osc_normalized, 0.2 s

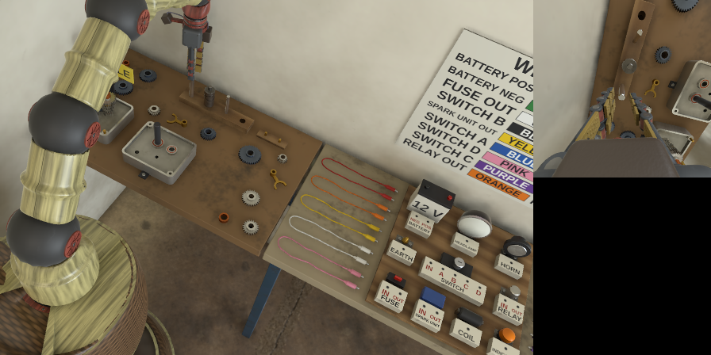R 730 146 136, 0 0 -100, -93 -38 0, 30. Base. Camera -192 -467 1169, 56 18 -81, 50 -85 16

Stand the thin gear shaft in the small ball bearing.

[0.004, 0.003, -0.131, 0.000, 0.000, 0.000, 0.54, 0.000, 0.000, 0.000]
